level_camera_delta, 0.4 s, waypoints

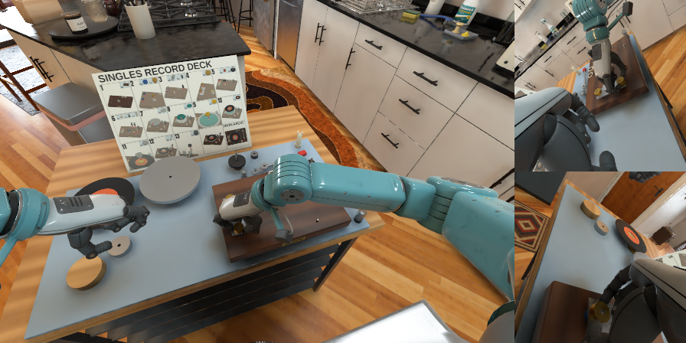R -44 502 257, 1 100 0, -98 1 19, 13, tips 17 27 106, 18 66 107, 7 43 69. L -242 387 179, -1 100 0, -74 0 -68, 19, tips 17 -23 106, 17 -70 108, 6 -44 74. Base. Head -18 49. Camera 560, 0 75 66, 100 0 0

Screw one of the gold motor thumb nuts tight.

R497499500499412500504t500498501i500503500m500500502 L500500500500501500499t500500500i500500500m500500500 B500501500
